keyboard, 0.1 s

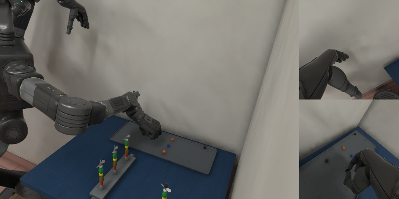R 46 655 905, 3 99 17, 98 0 -18, 0, tips 18 35 107, 19 55 108, 7 44 66, -10 41 60, -21 40 54. L -300 225 1086, -5 99 9, -44 6 -90, 96, tips 15 12 123, 21 -106 124, 4 -106 125, -13 -107 122, -28 -104 102. Base. Camera 693, 3 45 89, 100 -6 0

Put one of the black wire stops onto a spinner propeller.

R> a8 r16 s14 e1
